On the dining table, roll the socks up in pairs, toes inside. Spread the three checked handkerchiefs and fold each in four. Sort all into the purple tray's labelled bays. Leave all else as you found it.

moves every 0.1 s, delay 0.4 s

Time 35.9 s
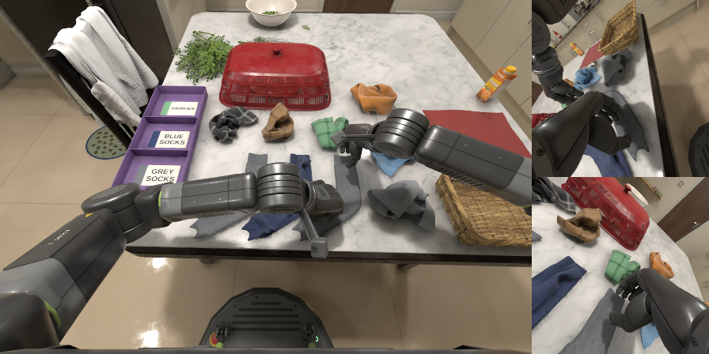C556 R553626350500600499499501600034t515522624i521572625m504571625r488572621l472574610e617574277 L528628305500600500409500460034t515478625i521429625m504429625r487428622l472426609e429600296 E500552

hold
hold
hold
R499498500
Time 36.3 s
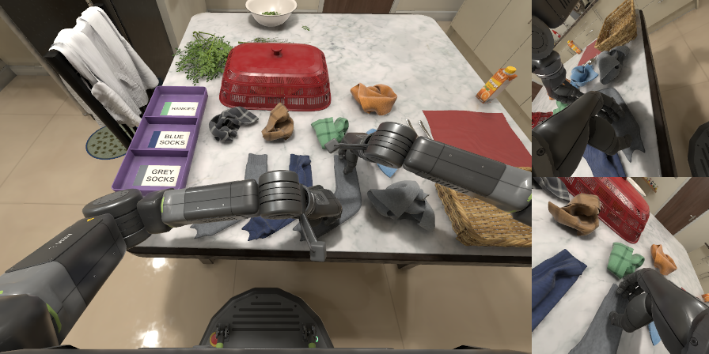C556 R554632350500600499503501600034t515522624i521572625m504571625r488572621l472574610e616575278 L529632305500600500408500460034t515478625i521429625m504429625r487428622l472426609e429601295 E500552

R498498500 L499498500
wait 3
L500500499
R499500499 L500501499
R499502499 L499502499
R499503499 L499502499
R499503499 L499503499
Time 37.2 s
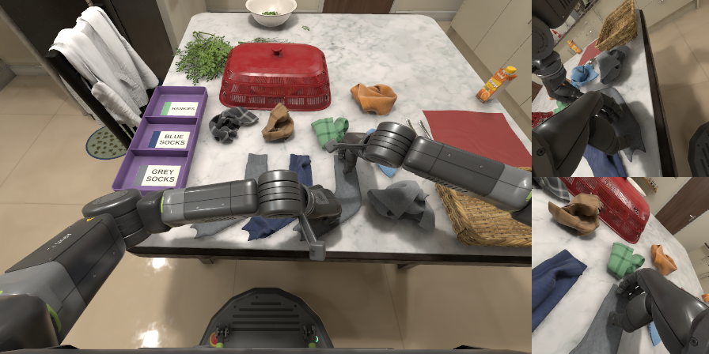C556 R553632351500600499503501600034t515522624i521572625m504571625r488572621l472574610e615575278 L529632305500600500409500460034t515478625i521429625m504429625r487428622l472426609e429601295 E500552

R499502499 L499503499
R499502499 L499503499
R499502499 L499502499
R499503499 L499502499
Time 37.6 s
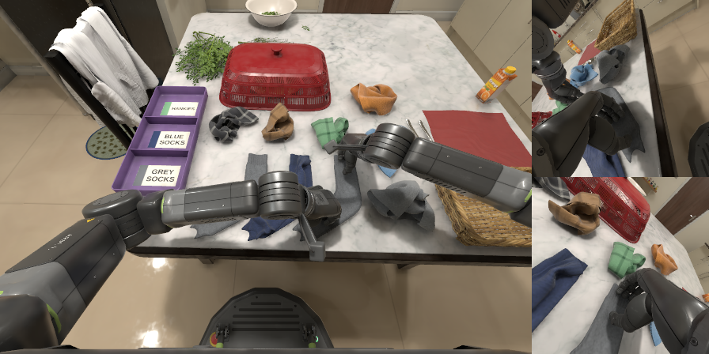C556 R553633351500600499503501600034t515522624i521572625m504571625r488572621l472574610e615576278 L529633305500600500409500460034t515478625i521429625m504429625r487428622l472426609e429601295 E500552

R499503499 L499503499
R499504499 Lt500499500
R500504499500501500500
R500503499 L499503500t500499500
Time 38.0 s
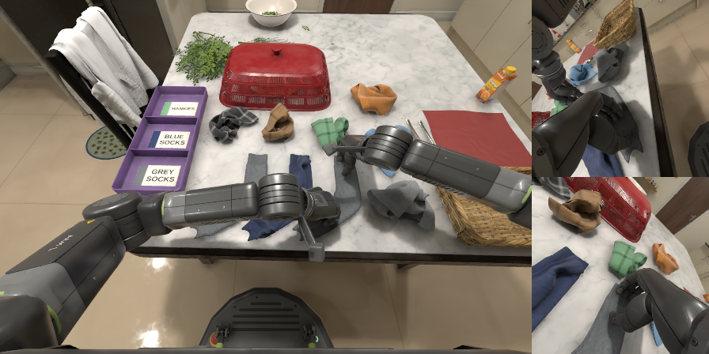C556 R553634351500600499503501600034t515522624i521572625m504571625r488572621l472574610e615576278 L529634305500600500408500460034t515478625i521429625m504429625r487428622l472426609e429602294 E500552

hold
hold
Rr500496500l500496500 L500503500t500498500r500504500l500504500
R499503497t501510498i500495499m500498499r500494500l500494500 Lt501490498i500504499m500502499r500505500l500506500
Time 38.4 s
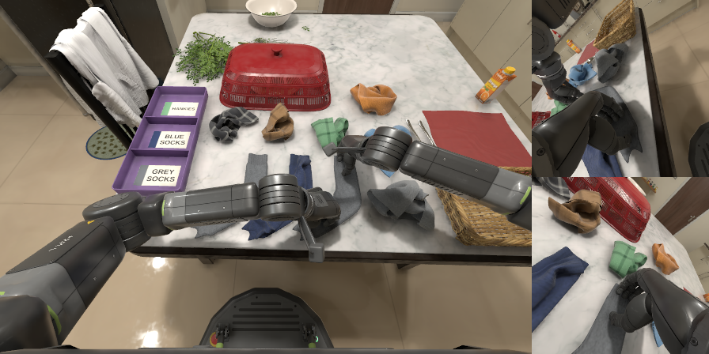C556 R554635351500600500504500600034t515522624i521571625m504571625r488572621l472574610e615577278 L529634306500600501409500460034t515478624i521429625m504429625r487428622l472426609e429602295 E500552

Rt502521495i500489498m500495499 L501502501t502479495i499510498m500505499
R500503496t503531490i499484496m500492498 L502502501t503470490i499515496m500508498r500503500
R500502496t503525491i499486496m500492498r500498500l500498500 L502501501t503475490i499514496m500508498r500503500l501502500
R499502495t502515494i500490497m500493499r500496500l500496500 L501501500t502484493i500511497m500507498r500504500l501504500
Ri500490498m500494500r500495500l501495500 L501501500t501489496r500504500l500504500
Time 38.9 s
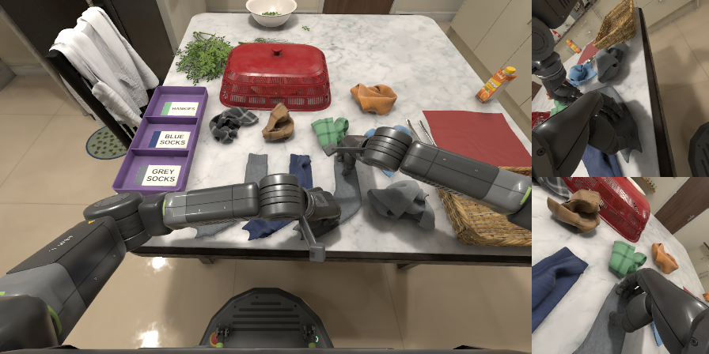C556 R553635351500600500504500600028t515527623i521569625m504570624r488567621l472569610e615577278 L529634306500600501409500460027t515473624i521431625m504430624r487432622l472431609e430602295 E500552

R499502496t501511495i500489497r500495500l501495500 L501502500t501488495i500511497m500504500r500504500l500504500
R500503496t501512495i499487496m500495499r500495500l500496500 L502502501t501487494i500512496m500504500r500504500l500504500
R500503495t502513495i499487496m500495499l500496500 L502502501t501486494i499513496m500504500
R500503495t502513494i499486496r500497500 L502502501m500504499r500503500l500503500
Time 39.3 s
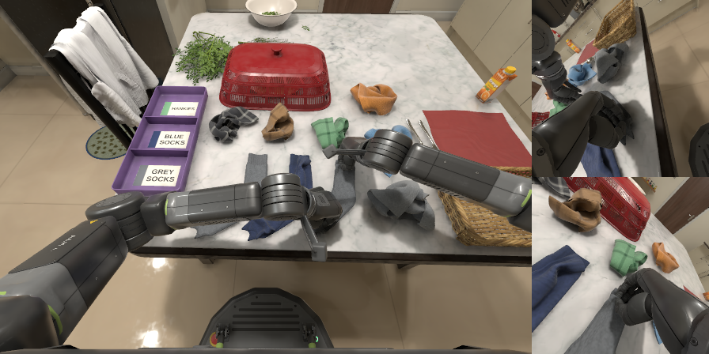C556 R553635350500600500504500600000t517547618i521560623m504561622r488564621l472566610e615577277 L530635306500600500409500460000t517454618i520439623m504439622r487436622l473434609e430602294 E500552

R500503495t502514493i500485495m500496499r500497500l500497500 L502502501t502485493i499514496m500504499
R500504496t502515492i500484494m501495498l500497500 L502502501i500515495r500502500l500502500
R500504496i499483494r500498500 L501503501t502484492m501504499r500502500l500502500
R499504496 L501503501t502483492i500515495m501504499l500502500
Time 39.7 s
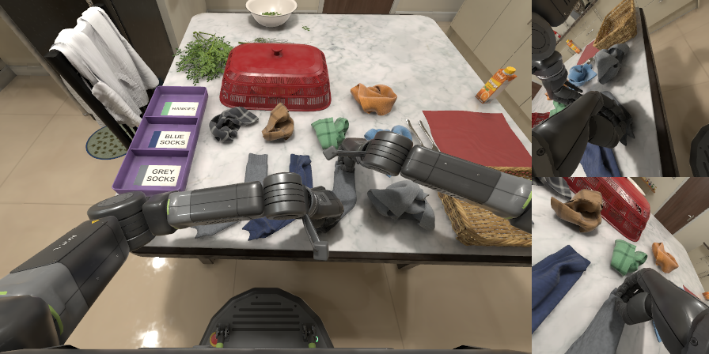C556 R553635349500600501504499600000t516548619i520560624m504556623r488558621l472560610e616577277 L531635307501600500408501460000t517453619i521440624m504442623r487441622l473439609e431602295 E500552

Rt502516492r500499500 L500502500r500502500
R500503497m500495498r500499500l500499500 Lt502482491i499516494m500505498l500501500
Lr500502500l500501500
Rt502517492i500483493r500499500 Lt501481491l500501500
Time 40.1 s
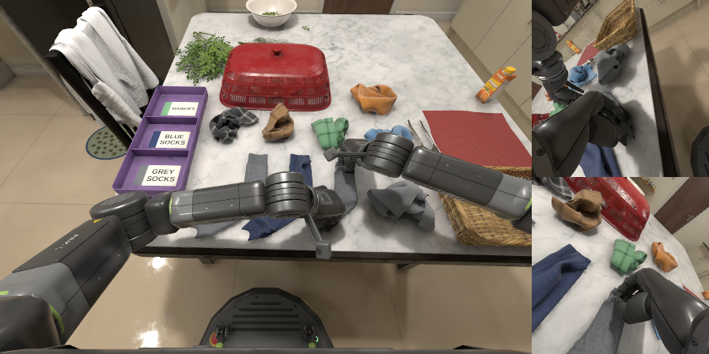C556 R553635348500600501504499600000t517548619i521559625m504555623r488555621l472557610e616577277 L532635307501600501409501460000t517454620i521441624m504444623r487443622l472441609e432602295 E500552

Ri500482493
Rm500494498l500499500 Li499517494l500501500
Rr500499500 L499502500m500505498
R499500498499499500500t502517491 L499499500t502481490r500501500l500501500
R499497498t502518491r500499500l500499500 L499496500t502480490i498518493m500506498l500501500
R499491499i498481493m501494498 L500490499499500501500
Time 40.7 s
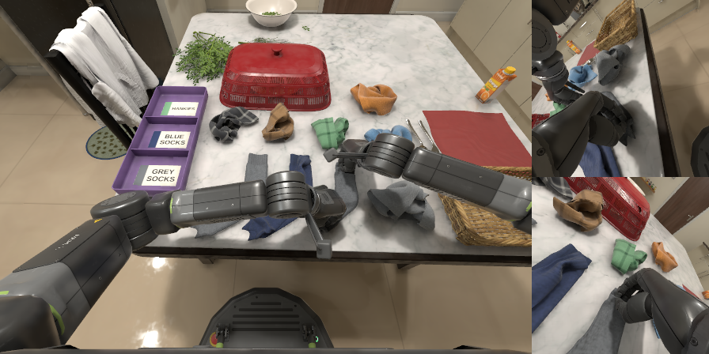C556 R553635348500600501504499600000t517548620i521560625m504555624r488553622l472555610e616577276 L532635307501600501409501460000t517453620i521440625m504445623r487446622l472444609e432602295 E500552

R499484500499500500500 L499484499r500501500l500501500
R497475500i499480492r500499500 L497475500t502479489i500519492
R495469500t502519490m500494497l500499500 L495469500l500501500
R493468500t502519490r500499500 L493468499m501506498
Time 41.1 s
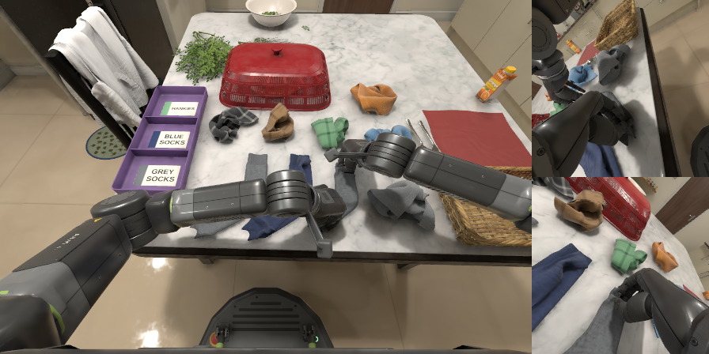C556 R553634347500600500504500600000t517548620i522560625m504554624r488553622l472554610e617576276 L532634307500600500409500460000t517453621i521440626m503446623r487447622l472445609e432601295 E500552

R490471500 L490472499r500501500
R486481500 L486482500
R481491500m501494497 L482490501l500501500
R475495500e486502517 L476495501i496519492
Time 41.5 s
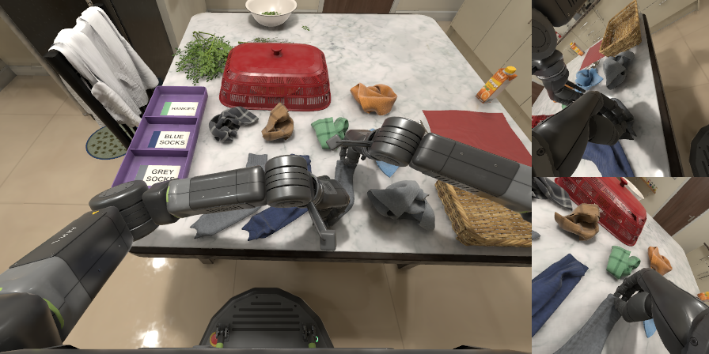C556 R552622347500600499504501600000t517548620i523559626m504554624r488552622l472553610e617573278 L530622307500600500409500460000t518453621i524441626m504447623r487448622l472446609e433597299 E500552

R470496500e482503520 L470496500
R466497500e478505521 L466497499
R463497499 L464497499i498520492
R462497499 L463498500
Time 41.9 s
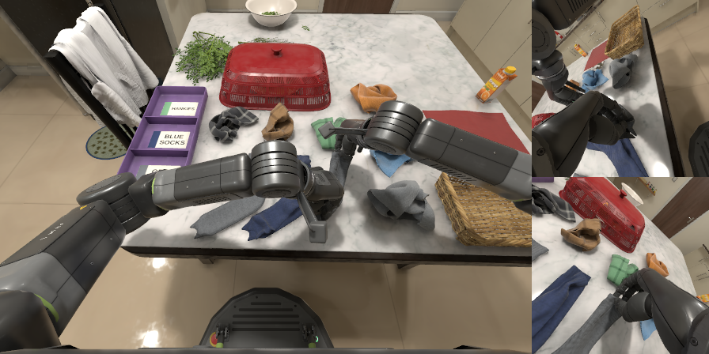C556 R546617347500600499504501600000t517548620i523559626m504553624r488551622l472553610e614572281 L525617307500600500409500460000t518453621i524441626m504447624r487448622l472446609e429595300 E500552

R463498500 L463498500
R465498500 L465498500m501505498
R467499500 L467498500
R471500499e475501515 L470500500
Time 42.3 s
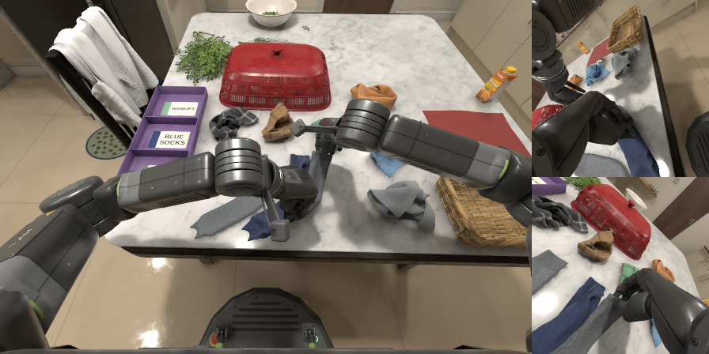C556 R532616348500600499504501600000t518548620i523559626m504553624r488551622l472553610e606574290 L511616308500600500409500460000t517453621i520440626m504447623r487449622l472447609e417594297 E500552

R474500499 L473501500
R475501500 L475502500
R475503500 L476502500
R476504499 L476503500
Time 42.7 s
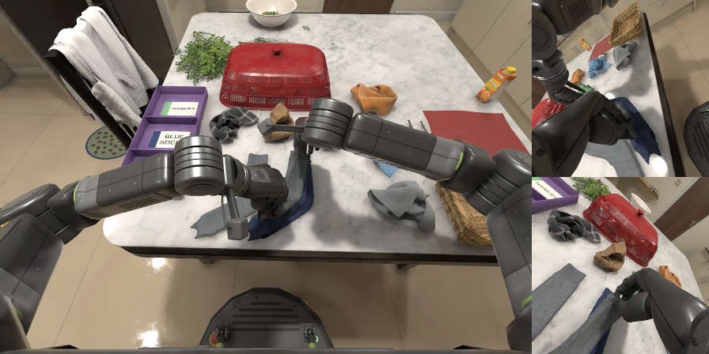C556 R517616348500600499504501600000t518548620i523559626m504553624r488551622l472553610e592577299 L496616308500600500409500460000t517453621i519440626m504447624r487449622l472447609e400591290 E500552

R477505499 L477505499
R478506500 L478506499
R479507500 L479507500
R479508499 L479508500e481489483
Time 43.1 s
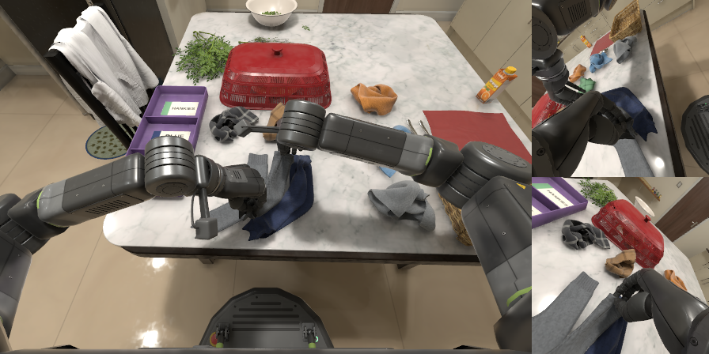C556 R507618348500600499504501600000t518548620i523559626m504553624r488551622l472553610e583578303 L486617308500600500409500460000t517453621i519440626m504447624r487449622l472447609e390588283 E500552

R480508499 L480509500
R481508500 L481509500
R484509500 L483509500
R490505499 L490505500
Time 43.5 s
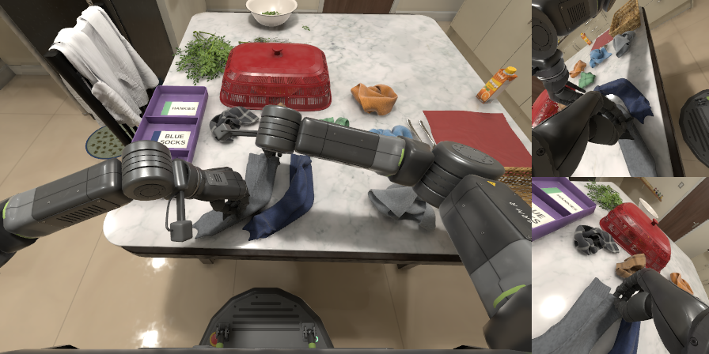C556 R499620348500600499504501600000t518548620i523559626m504553624r488551622l472553610e576580305 L478619309500600500408500460000t517453621i519440626m504447624r487448622l472447609e384586277 E500552

hold
hold
hold
hold
